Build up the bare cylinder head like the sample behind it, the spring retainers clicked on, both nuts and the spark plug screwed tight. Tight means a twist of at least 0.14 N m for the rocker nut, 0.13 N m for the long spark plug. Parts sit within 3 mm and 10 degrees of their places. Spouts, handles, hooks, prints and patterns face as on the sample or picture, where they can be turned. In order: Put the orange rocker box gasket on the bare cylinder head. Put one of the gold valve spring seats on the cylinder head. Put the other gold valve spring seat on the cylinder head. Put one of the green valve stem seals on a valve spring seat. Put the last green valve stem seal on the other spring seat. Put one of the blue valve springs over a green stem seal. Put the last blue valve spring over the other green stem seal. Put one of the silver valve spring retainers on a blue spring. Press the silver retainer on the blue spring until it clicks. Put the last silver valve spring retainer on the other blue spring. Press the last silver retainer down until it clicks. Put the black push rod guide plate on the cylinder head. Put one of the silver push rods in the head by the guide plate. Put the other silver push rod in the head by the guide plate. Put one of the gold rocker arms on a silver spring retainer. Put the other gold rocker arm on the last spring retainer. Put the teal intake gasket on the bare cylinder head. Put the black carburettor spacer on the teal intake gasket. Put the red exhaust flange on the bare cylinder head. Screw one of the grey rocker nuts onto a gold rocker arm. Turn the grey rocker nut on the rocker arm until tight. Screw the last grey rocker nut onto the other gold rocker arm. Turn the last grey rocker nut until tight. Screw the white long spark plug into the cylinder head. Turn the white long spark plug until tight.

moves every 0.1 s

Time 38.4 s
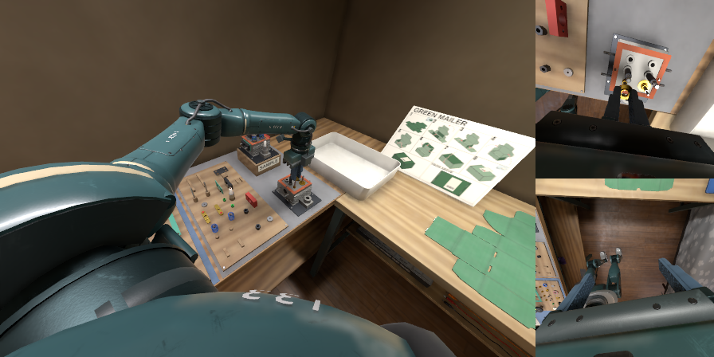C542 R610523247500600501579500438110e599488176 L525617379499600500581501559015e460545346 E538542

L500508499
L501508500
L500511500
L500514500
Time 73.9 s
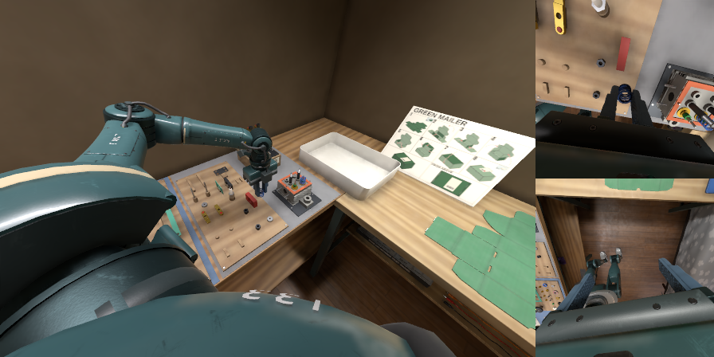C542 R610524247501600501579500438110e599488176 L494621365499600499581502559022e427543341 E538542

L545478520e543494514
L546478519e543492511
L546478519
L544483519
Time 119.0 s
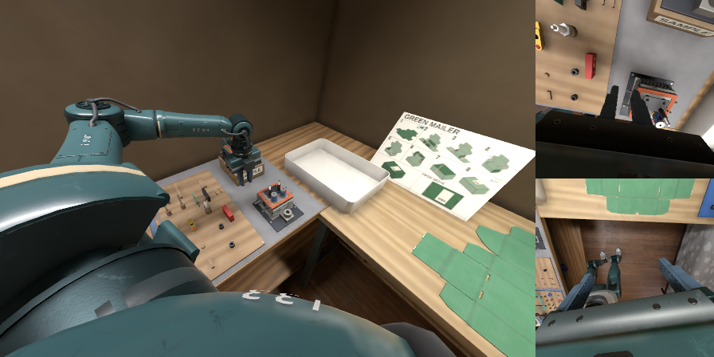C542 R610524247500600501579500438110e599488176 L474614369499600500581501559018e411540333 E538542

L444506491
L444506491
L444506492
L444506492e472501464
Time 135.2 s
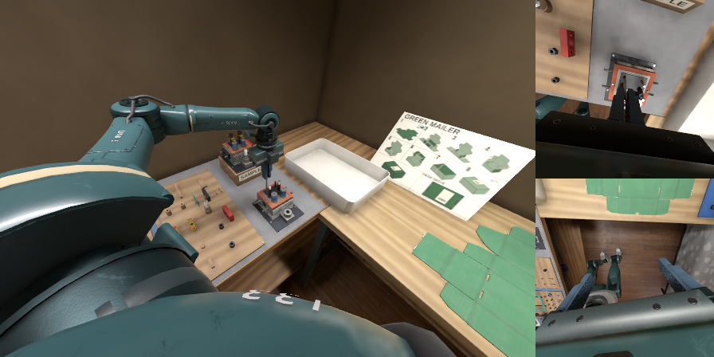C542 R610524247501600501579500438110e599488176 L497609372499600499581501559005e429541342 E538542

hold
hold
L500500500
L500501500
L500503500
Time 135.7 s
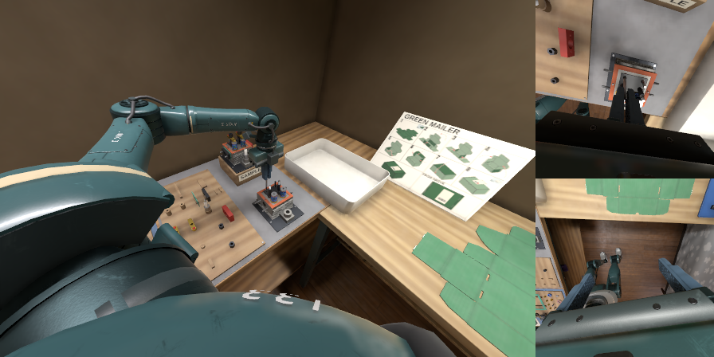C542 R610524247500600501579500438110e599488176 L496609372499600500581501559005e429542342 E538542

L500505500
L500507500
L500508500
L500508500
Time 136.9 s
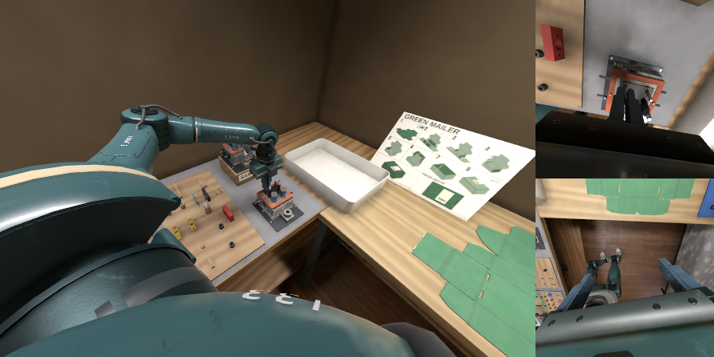C542 R610524247500600501579500438110e599488176 L496622372499600499581501559005e431546342 E538542

L500507500
hold
hold
hold
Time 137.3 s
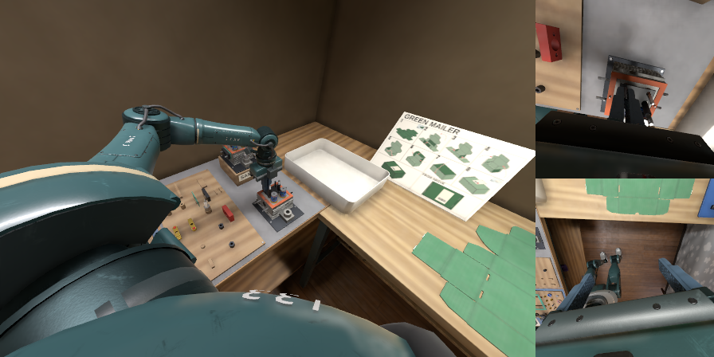C542 R610524247501600501579500438110e599488176 L496624372499600499581501559005e431546342 E538542

L500501501500500500510
L500501501500500500507
hold
hold
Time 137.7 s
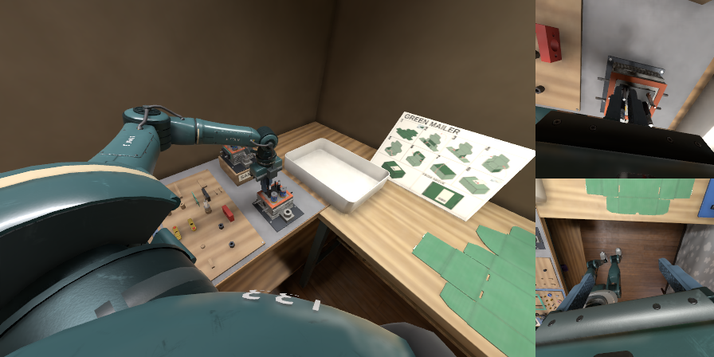C542 R610524247500600501579500438110e599488176 L496624372499600499581501559012e431546342 E538542

hold
hold
L500499500
L500493500
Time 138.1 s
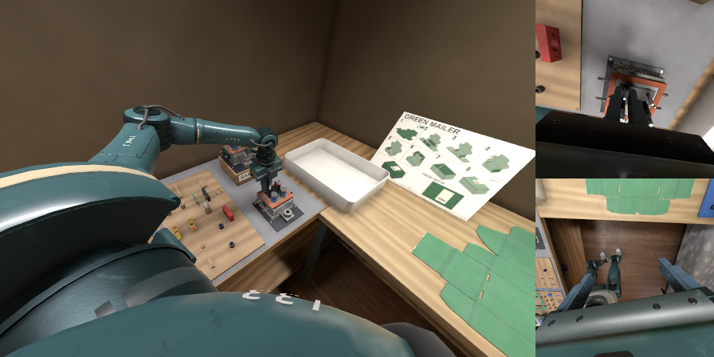C542 R610524247500600501579500438110e599488176 L496624372499600499581501559012e431546342 E538542

L500486500
L500473499
L496465497500500500514
L481475491
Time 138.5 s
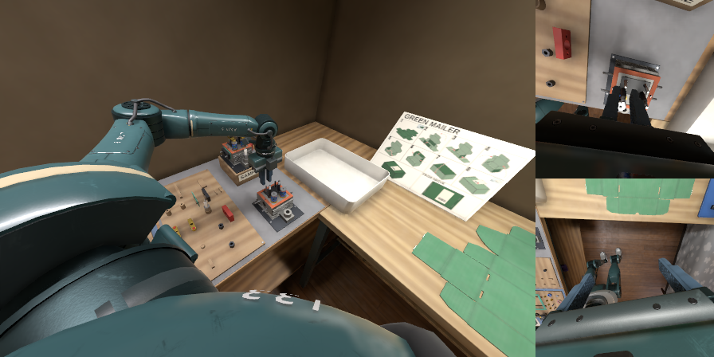C542 R610524247500600501579500438110e599488176 L495613371500600500581500559023e428543342 E538542

L464493484
L454508480
L452514478
L453517478
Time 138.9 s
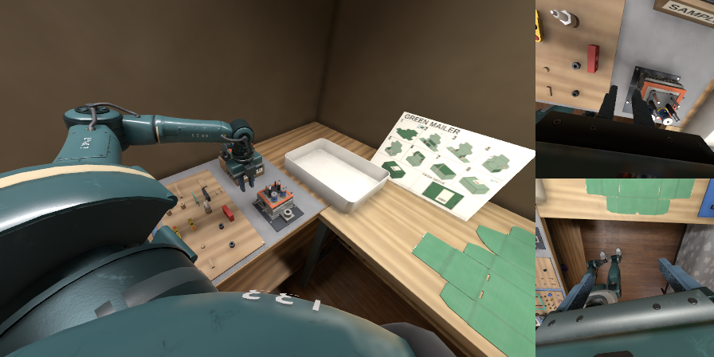C542 R610524247500600501579500438110e599488176 L477616363500600500581500559026e412542333 E538542

L453517478
L452517478
L453517478
L452517478
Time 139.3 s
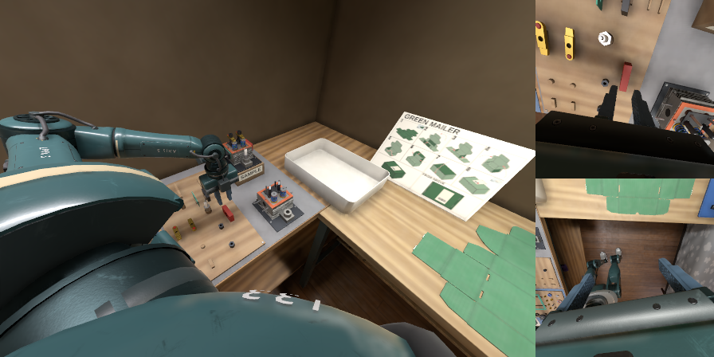C542 R610524247500600501579500438110e599488176 L457623354500600500581500559026e397541321 E538542

L453517479
L453517479e476493465
L453516479e478494465
L453516478
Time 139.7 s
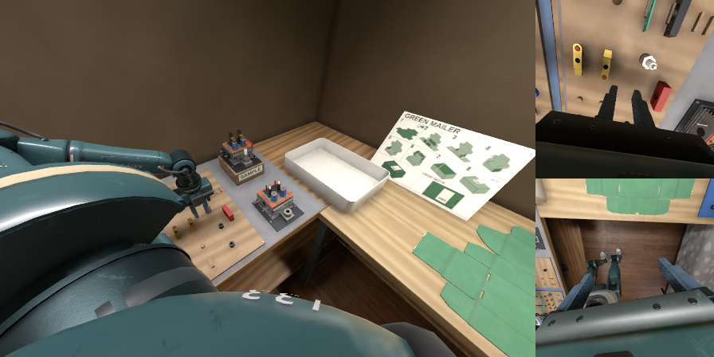C542 R610524247500600501579500438110e599488176 L437629345500600499581500559026e387538306 E538542

L453516479
L455517480500500501500
L461514482
L471510487
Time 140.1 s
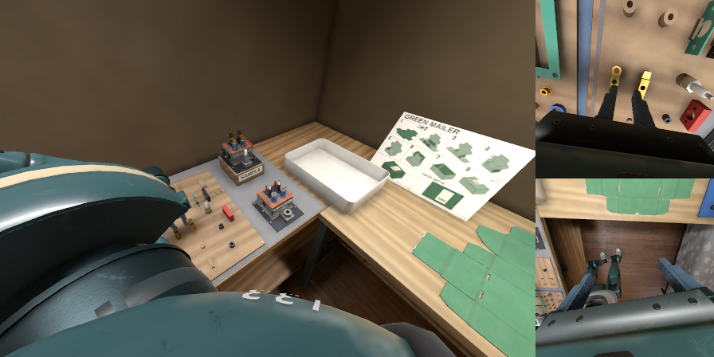C542 R610524247500600501579500438110e599488176 L420636337499600500581501559026e382533294 E538542

L482506492
L492503497
hold
L500500500
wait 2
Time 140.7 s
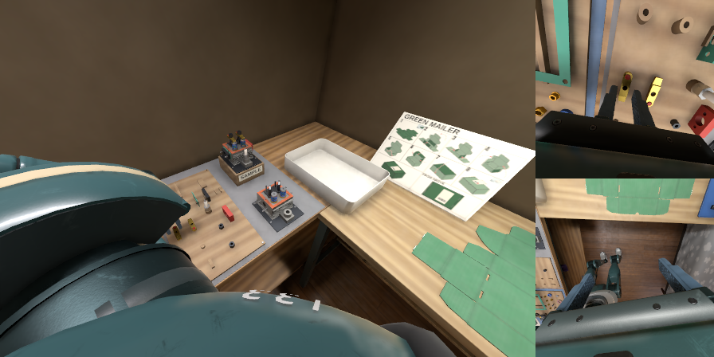C542 R610524247500600501579500438110e599488176 L416637336499600500581501559026e381532292 E538542

L501503500e500503501
L501506500e500504502
L500510500
L500512500
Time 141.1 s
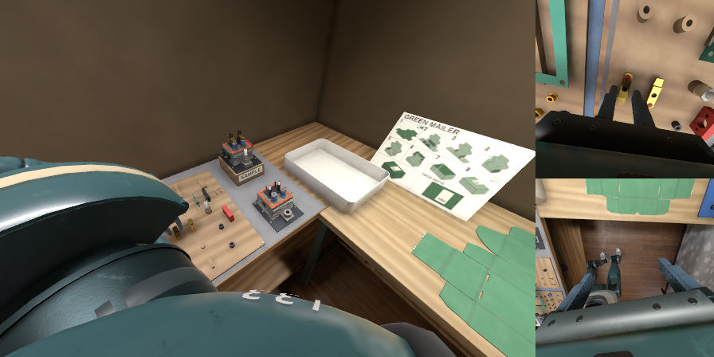C542 R610524247501600501579500438110e599488176 L416640336499600499581501559026e381534293 E538542

L501511499
L500508500
L500504500
L500502500
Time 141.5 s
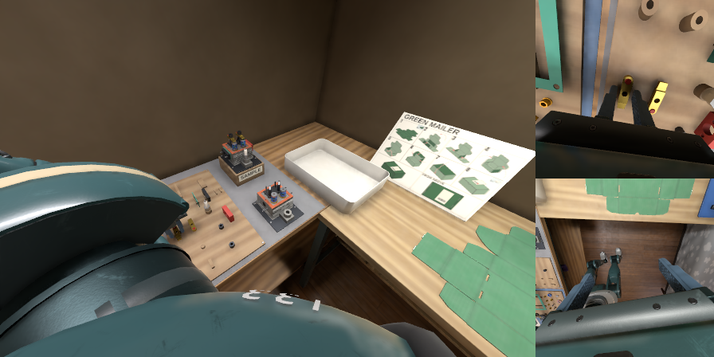C542 R610524247500600501579500438110e599488176 L416643335499600499581501559026e382535295 E538542

hold
hold
L500500500500500500485
hold
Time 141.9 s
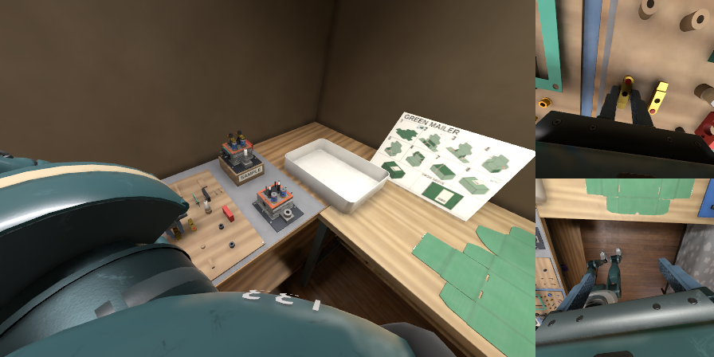C542 R610524247500600501579500438110e599488176 L417643335499600499581501559018e382535296 E538542

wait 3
L500500500500500500495
L500499500
L501493500
L504486501
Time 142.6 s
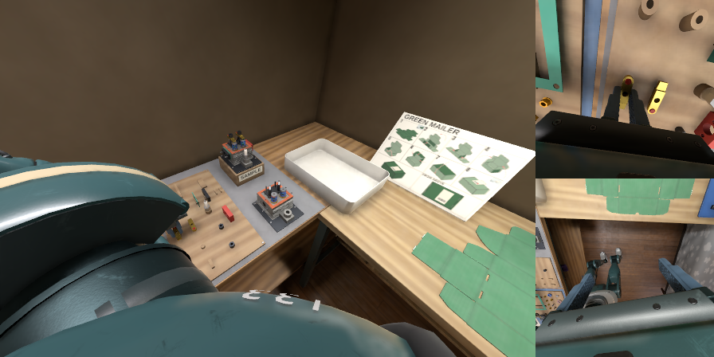C542 R610524247500600501579500438110e599488176 L417643335499600499581501559015e382534295 E538542

L514480506
L527477512
L540477517
L546481519e510512526
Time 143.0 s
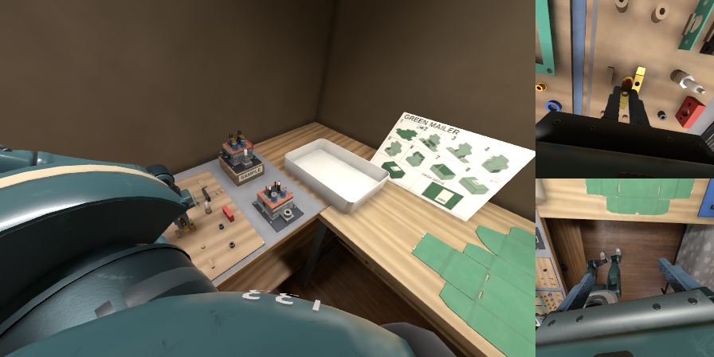C542 R610524247501600501579500438110e599488176 L427633340499600500581501559015e383535297 E538542

L550483521
L550483521
L550483521
L549483521
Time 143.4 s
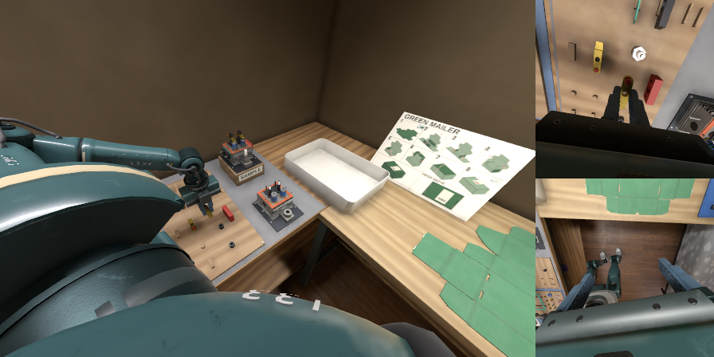C542 R610524247501600501579500438110e599488176 L447626348499600499581501559015e390539312 E538542

L550483521
L550483521
L549483520500500499500
L549482520
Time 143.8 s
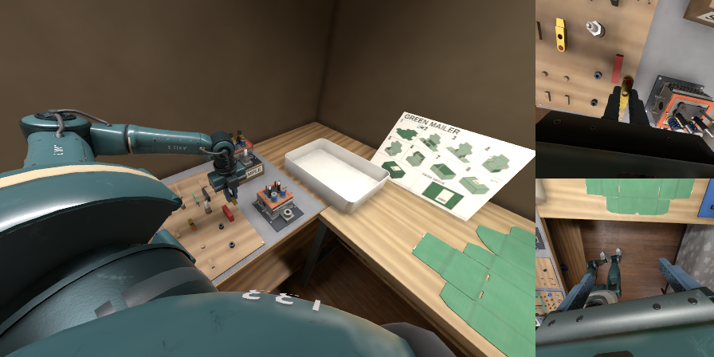C542 R610524247501600501579500438110e599488176 L468619357499600499581501559015e403542326 E538542

L549482521e538499530
L549483521
L550485521
L549488520
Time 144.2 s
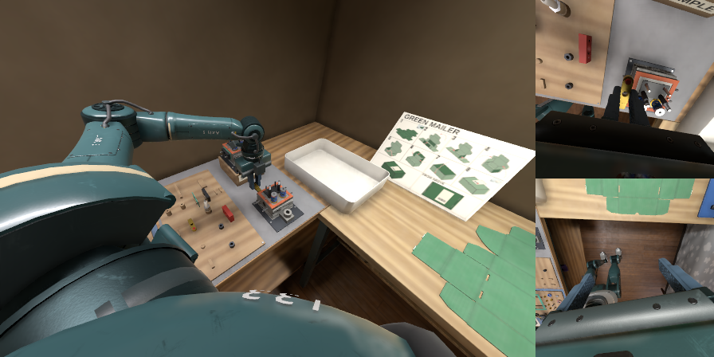C542 R610524247501600501579500438110e599488176 L489613365499600499581501559015e420542338 E538542

L548492520
L544497518
L532500513
L520500508
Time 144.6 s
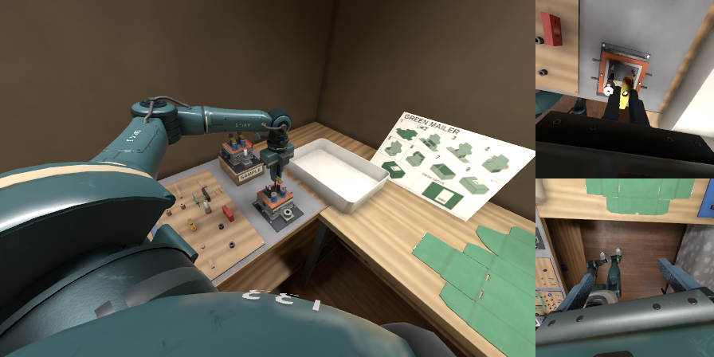C542 R610524247500600501579500438110e599488176 L506611372499600499581501559015e438543344 E538542

L508500504
hold
hold
L500500500
hold
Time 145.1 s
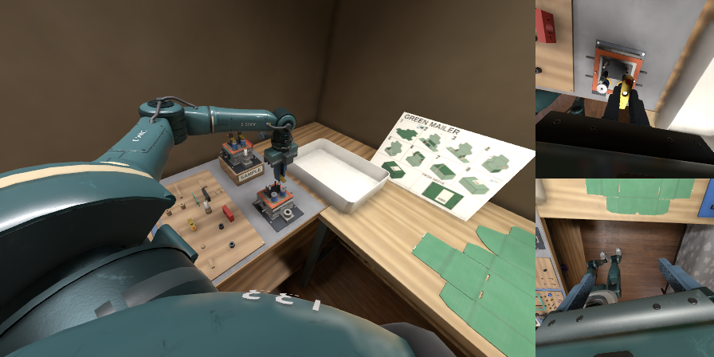C542 R610524247500600501579500438110e599488176 L509611374500600500581500559015e440543345 E538542

L500502500
L499505500500501501500
L499507500
L500508500
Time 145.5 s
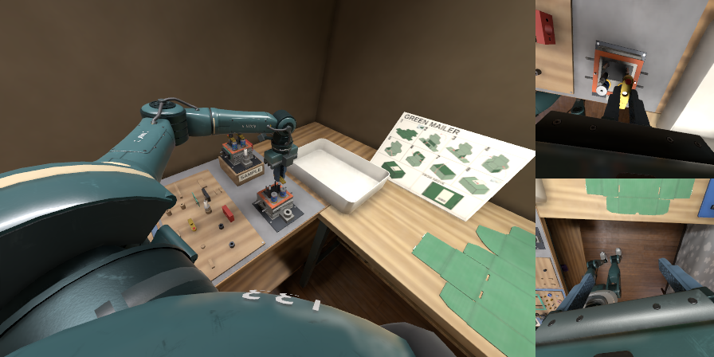C542 R610524247500600501579500438110e599488176 L508612374499600500581501558015e441544345 E538542

L500508500
L500509500
L500511501
L500512501
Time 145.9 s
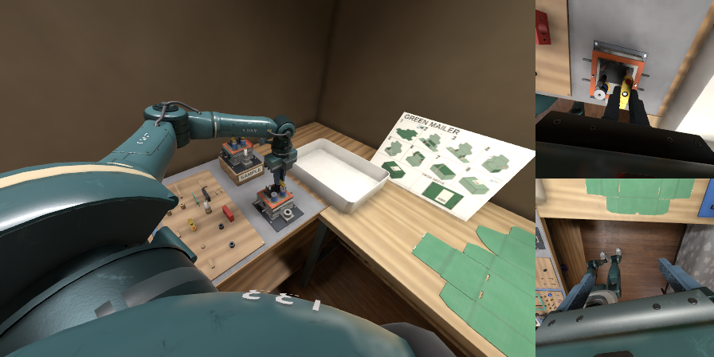C542 R610524247500600501579500438110e599488176 L508616374499600500581501558015e441545345 E538542

L500510500e501501500
L500507500e501500500
L500503500e500498500
hold
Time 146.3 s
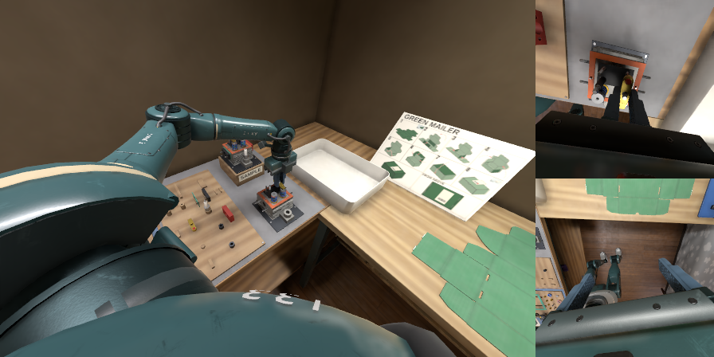C542 R610524247501600501579500438110e599488176 L508620374499600500581501558015e442546345 E538542

hold
hold
L500501500500500500510
L500501500500500500507
hold
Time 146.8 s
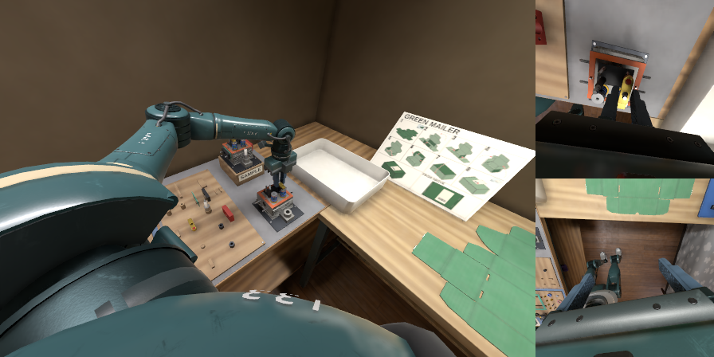C542 R610524247500600501579500438110e599488176 L508620374499600500581501558022e442545345 E538542

hold
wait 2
L500499500
L500493500
L500486500
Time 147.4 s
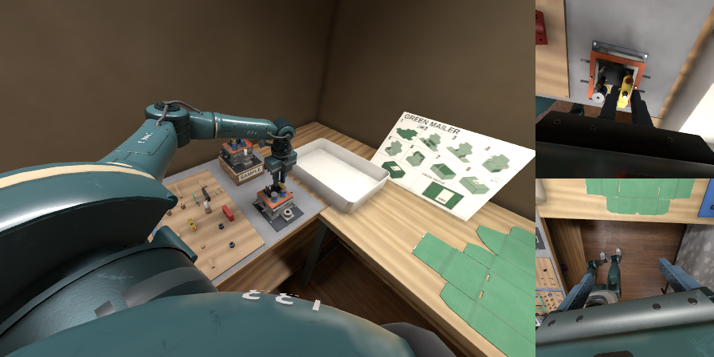C542 R610524247500600501579500438110e599488176 L508618374499600500581501558022e442545345 E538542

L496478498500504500500
L489475496500511500504
L478483492500524500500
L467495488500537500500
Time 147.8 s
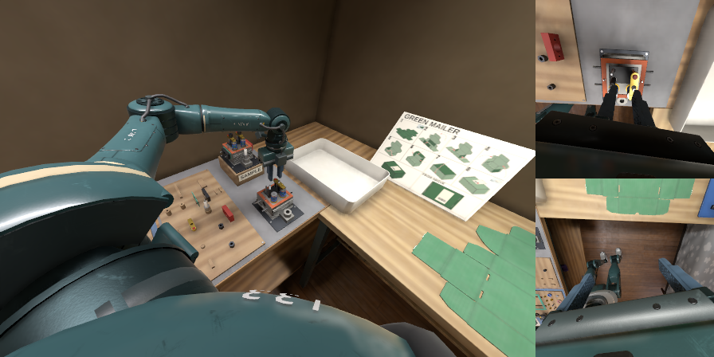C542 R610524247500600501579500438110e599488176 L502610371499600500593501537026e436542344 E538542

L460504486500545500500
L459506485500546500500
L459510485500546501500
L459514485500546501500
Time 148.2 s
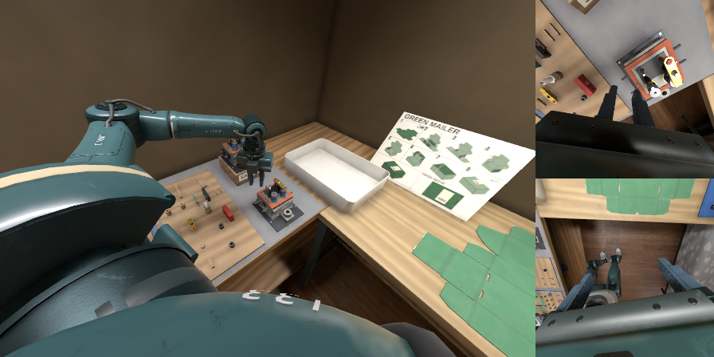C542 R610524247500600501579500438110e599488176 L485613365499600501596501472026e419542338 E538542

L458517485500547501500
L459517485500546500500
L459517485500546500500
L459517485500546500500
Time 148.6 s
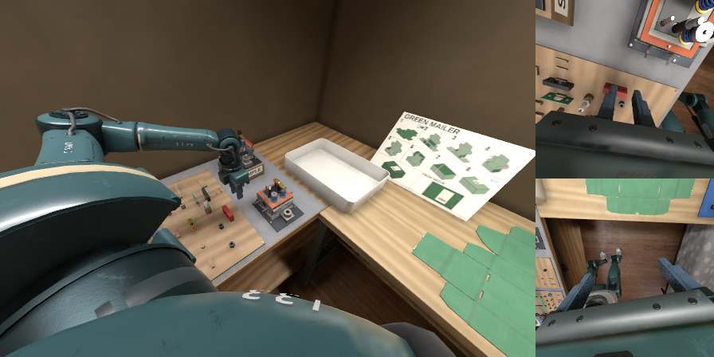C542 R610524247500600501579500438110e599488176 L468620359500600501558501419026e405542328 E538542

L459517485500546500500
L460517485500546501500
L459517485500547501500
L459517484500547500500
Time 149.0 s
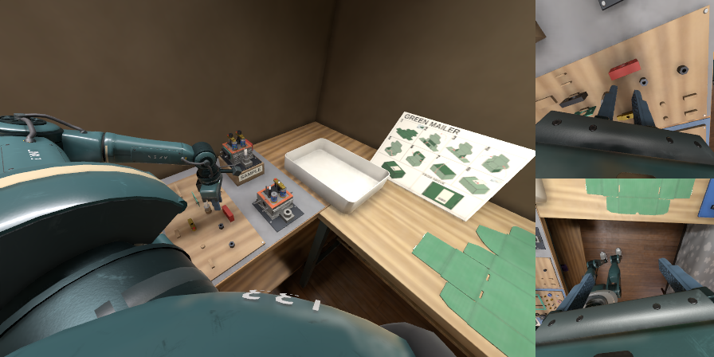C542 R610524247500600501579500438110e599488176 L451627353500600501496501400026e394540317 E538542

Re500500499 L458517484500546500500e480495471
L459517485500546500500e483496473
L462516486500545500500e486495476
L463515486500542501500
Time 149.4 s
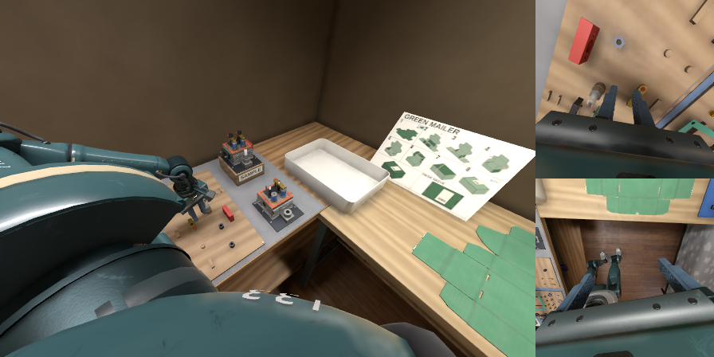C542 R610524247500600501579500438110e599488176 L434634346501600500437501423026e387538306 E538542

L472511490501532501500
L482507494500520500500
L492504497500510500500
hold
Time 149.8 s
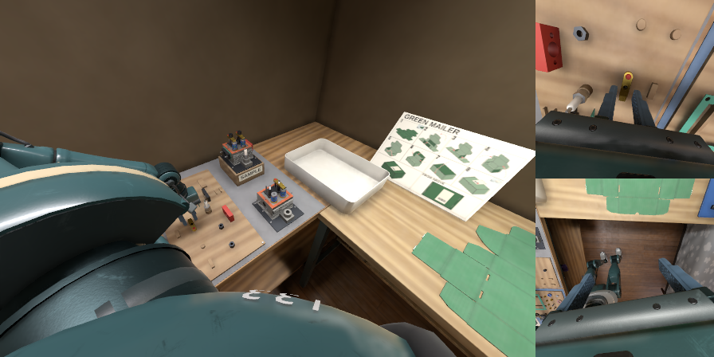C542 R610524247500600501579500438110e599488176 L427637344501600500419501442026e385536301 E538542

L500500500
hold
hold
L500503500500500501500
L499507500499499501500
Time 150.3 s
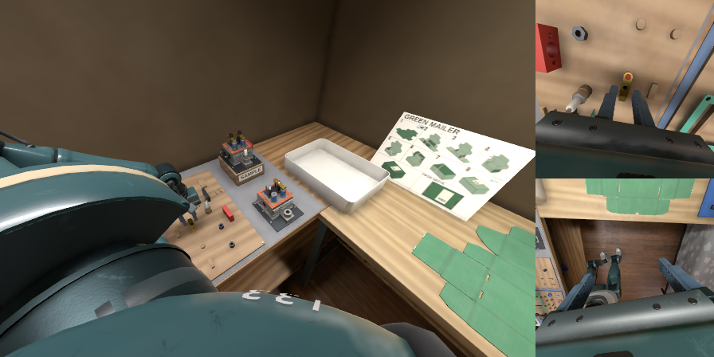C542 R610524247500600501579500438110e599488176 L427637344501600500419501442026e385536302 E538542

L499511500499499501500
L500512500
L500511500
L500508500
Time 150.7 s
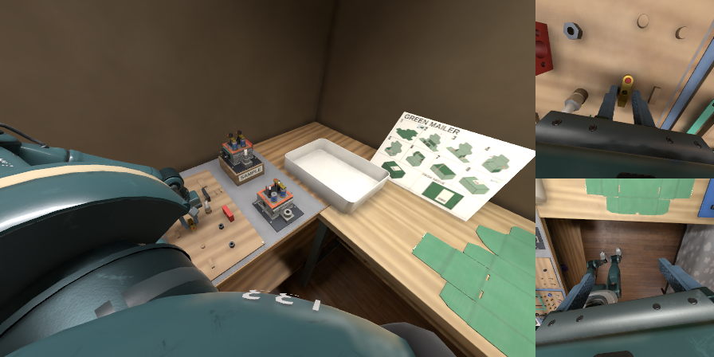C542 R610524247500600501579500438110e599488176 L427642344500600499419500441026e387537305 E538542

L500504500
L500502500500500500485
hold
hold
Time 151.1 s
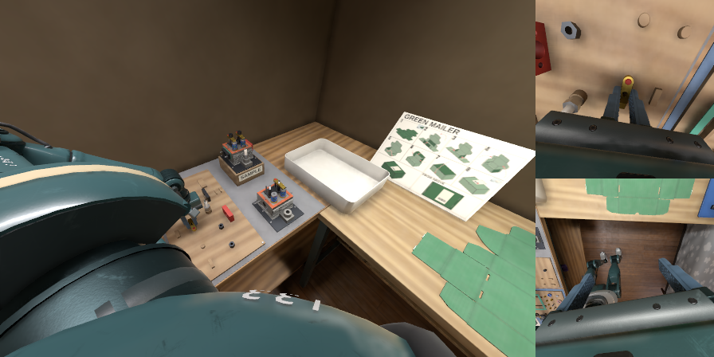C542 R610524247500600501579500438110e599488176 L427643344500600500419500441016e387537306 E538542

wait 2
L500500500500500500495
L500499500
L500493500
L503486501500498500500
L512480503500486500500
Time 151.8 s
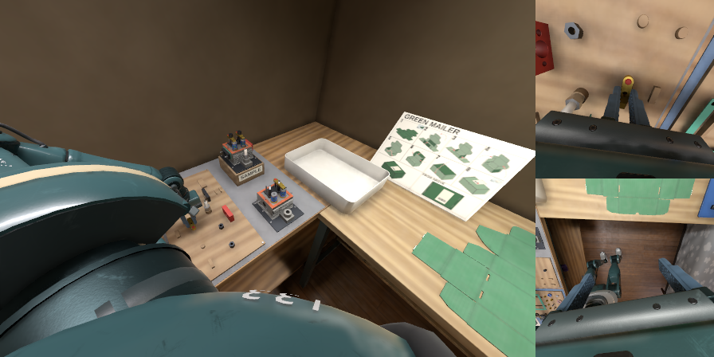C542 R610524247500600501579500438110e599488176 L427640344500600500420500440015e386536304 E538542

L521478506500473500500
L530479510500462500500e505506510
L536483512500456500500e509509518
L539484513500453500500e513509522
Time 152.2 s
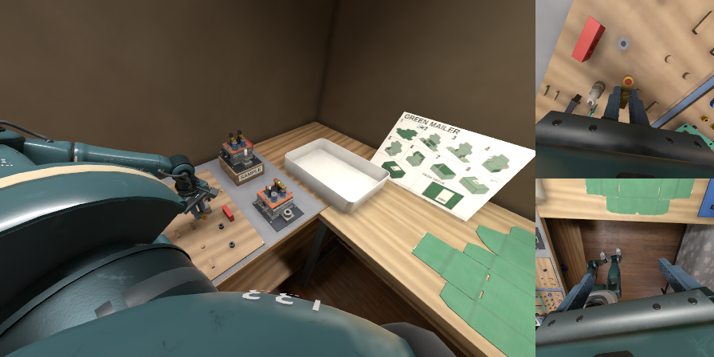C542 R610524247500600501579500438110e599488176 L439632348500600500458499409015e388538308 E538542

L539485512500452499500
L538485512500452499500
L539485513500451499500
L538485513500452500500
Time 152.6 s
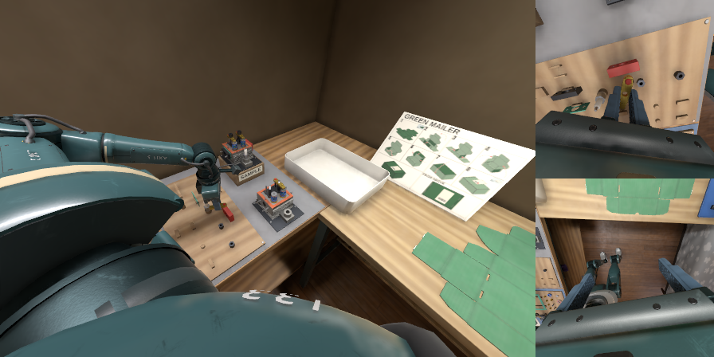C542 R610524247500600501579500438110e599488176 L453626352500600500517500401015e395541318 E538542

L538485512500452500500
L538484512500452499500
L538484512500452499500e525500524
L538485513500451500500e529498524
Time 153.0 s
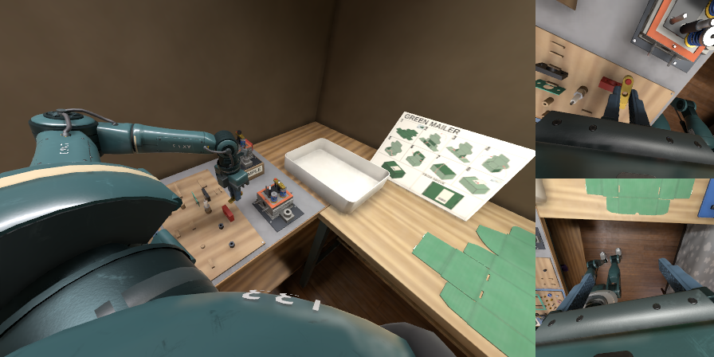C542 R610524247501600501579500438110e599488176 L471619358501600500581499441015e405542328 E538542

L539485513500451500500
L539485512500452499500
L538485512500452499500
L538487512499452500500
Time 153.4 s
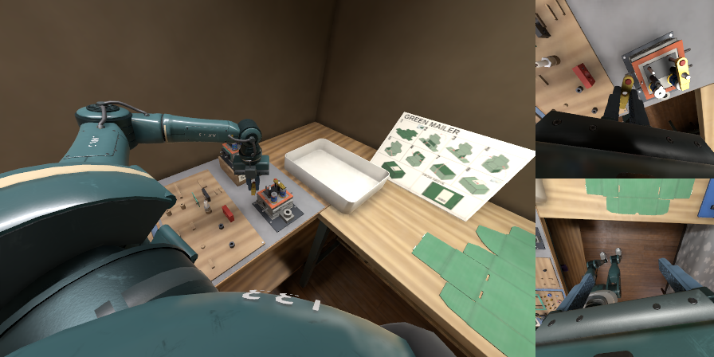C542 R610524247501600501579500438110e599488176 L485614362501600500600499497015e418542337 E538542

L536491511499454500500e535497517
L529494509500464500500
L519496506500475500500
L509498503500487500500
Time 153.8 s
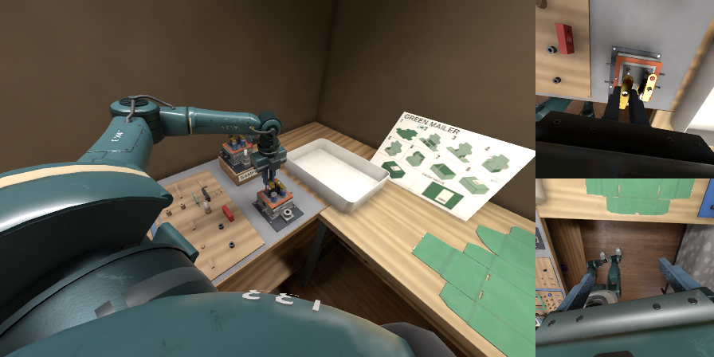C542 R610524247500600501579500438110e599488176 L498611367500600500585500552015e429541342 E538542

hold
hold
L499500500500500500500
L499501500
L500503500
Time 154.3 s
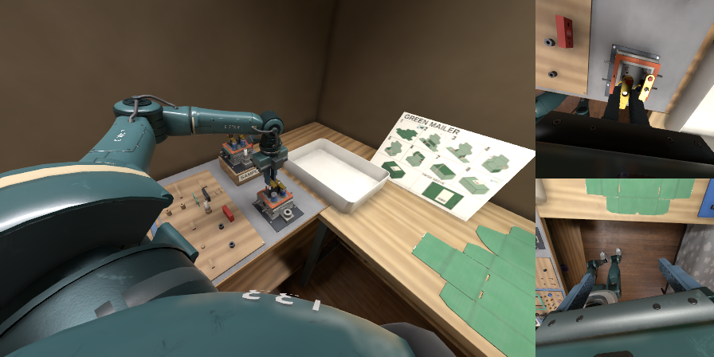C542 R610524247500600501579500438110e599488176 L500610367500600500581500559015e430541342 E538542

L500505500
L500507500
L499508500
L499509500
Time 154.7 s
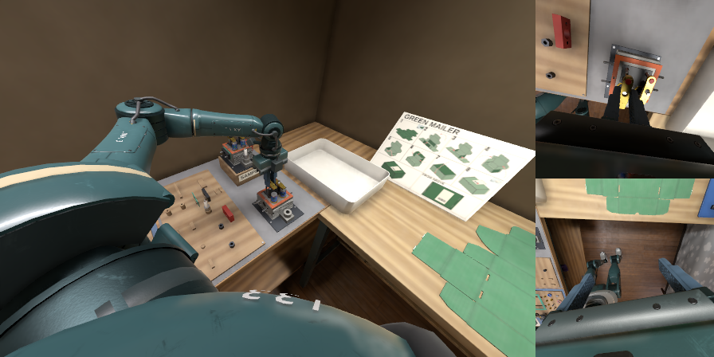C542 R610524247500600501579500438110e599488176 L500613367500600500581500559015e430542342 E538542

L500509500
L500511500
L500512500
L500511500
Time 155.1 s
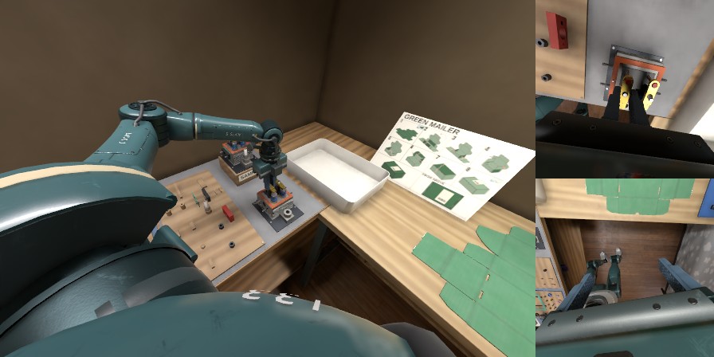C542 R610524247500600501579500438110e599488176 L499617367500600500581500559015e431544342 E538542

L500507500
L500503500
hold
hold
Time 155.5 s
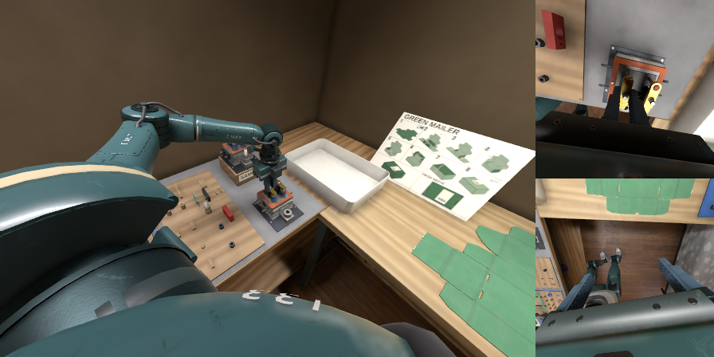C542 R610524247500600501579500438110e599488176 L500619367500600500581500559015e431544343 E538542

L500501500499500501510
L500501500499500501507
L500501500500500500500
L500500500
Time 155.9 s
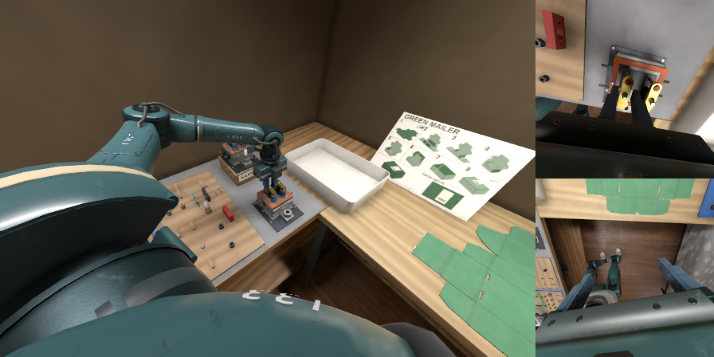C542 R610524247500600501579500438110e599488176 L500620367499600499581501559022e432545343 E538542

hold
hold
L500496500
L500490500
L495482500500503500500
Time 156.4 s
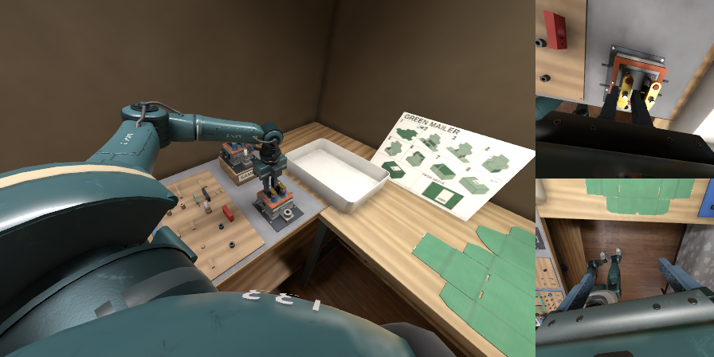C542 R610524247500600501579500438110e599488176 L499618367499600499581501559022e431544342 E538542

L486475501500508500500
L471480502500516500540
L457494504500525500540
L447506504500530500540
